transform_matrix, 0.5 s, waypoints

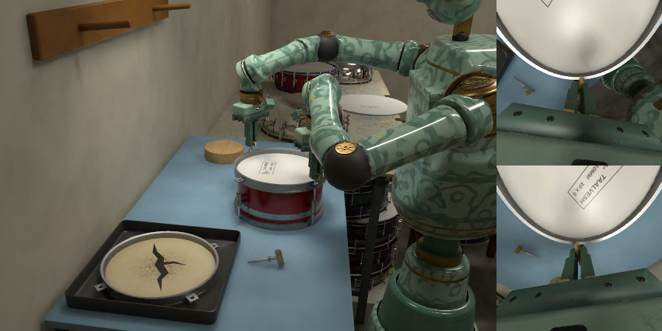R 558 -94 161, -2 0 -100, 56 83 -1, 7. L 366 106 160, -1 -1 -100, -87 -48 1, 7. Base. Camera 393 1237 649, 12 -91 -39, -99 -14 2
right matrix: -0.829 0.559 -0.018 0.558 0.559 0.829 0.003 -0.094 0.017 -0.008 -1.000 0.161; gripper: 0.007
left matrix: 0.485 -0.875 -0.010 0.366 -0.875 -0.485 -0.007 0.106 0.001 0.012 -1.000 0.160; gripper: 0.007
base: 0.000 0.000 0.000

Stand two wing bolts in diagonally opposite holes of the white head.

right matrix: -0.185 0.983 -0.024 0.557 0.983 0.185 0.003 -0.096 0.007 -0.023 -1.000 0.157; gripper: 0.047
left matrix: -0.349 -0.937 -0.012 0.365 -0.937 0.349 -0.016 0.105 0.019 0.006 -1.000 0.160; gripper: 0.047
base: 0.000 0.001 0.000
